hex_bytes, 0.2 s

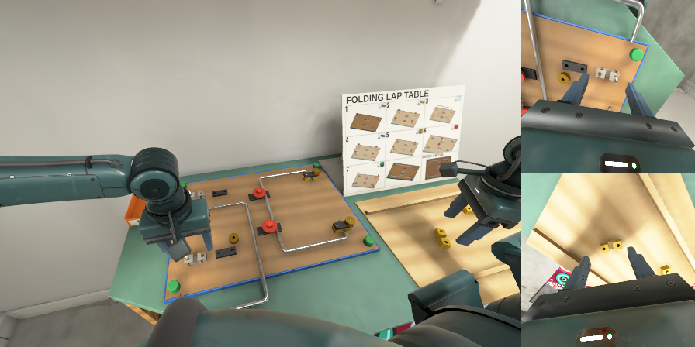R 454 394 266, 0 100 -1, 31 1 95, 66. L -150 399 215, 1 100 -1, -97 1 -23, 67. Base. Head -19 41. Camera 468, 0 66 75, 100 0 0

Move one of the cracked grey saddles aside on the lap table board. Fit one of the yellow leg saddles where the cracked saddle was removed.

7F28058038007FF80E655800800800800800800643800800800800800
